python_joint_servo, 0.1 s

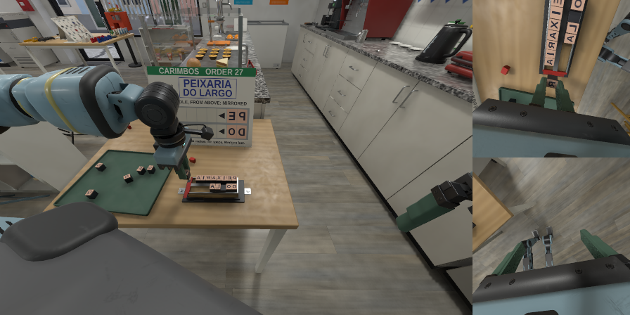R joints 137 52 -80 123 -69 103 -106, 400 -220 214, 0 0 -100, 0 -100 0, 110. L joints -37 115 69 127 96 -84 -11, 416 292 92, 1 1 -100, -95 -32 -1, 19. Torso joints 346. Base. Camera 209 33 449, 64 29 -71, 41 -91 0
right.servo_j([2.395, 0.911, -1.405, 2.148, -1.209, 1.797, -1.850])
right.gripper.move(0.110)
left.servo_j([-0.648, 2.014, 1.211, 2.212, 1.674, -1.465, -0.195])
left.gripper.move(0.019)
torso.move(0.346)
base.move(0.000, 0.000, 0.000)

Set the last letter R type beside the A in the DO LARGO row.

right.servo_j([2.397, 0.910, -1.403, 2.148, -1.207, 1.798, -1.848])
left.servo_j([-0.673, 2.146, 1.240, 2.208, 1.699, -1.432, -0.013])
left.gripper.move(0.013)
